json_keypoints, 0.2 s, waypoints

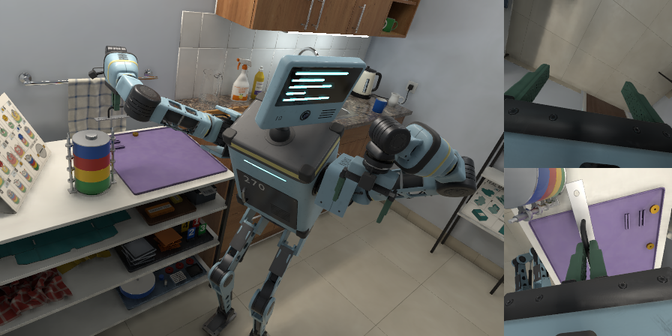R 215 -688 289, 0 0 -100, -29 -96 0, 7. L 305 341 425, 0 0 -100, 0 100 0, 110. Base. Camera 1134 427 921, -78 -38 -50, -53 82 20
{"right": {"points": [214.9, -687.4, 409.4, 218.5, -674.8, 289.4, 210.6, -700.7, 289.5]}, "left": {"points": [304.9, 341.3, 545.4, 304.7, 406.3, 425.4, 304.6, 276.3, 425.4]}, "base": [0.0, 0.0, 0.000]}

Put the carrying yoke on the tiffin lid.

{"right": {"points": [258.0, -671.2, 433.8, 260.9, -661.9, 313.8, 255.2, -681.0, 313.8]}, "left": {"points": [304.9, 341.6, 545.4, 304.7, 406.5, 425.4, 304.6, 276.5, 425.4]}, "base": [-0.1, 0.1, 0.000]}
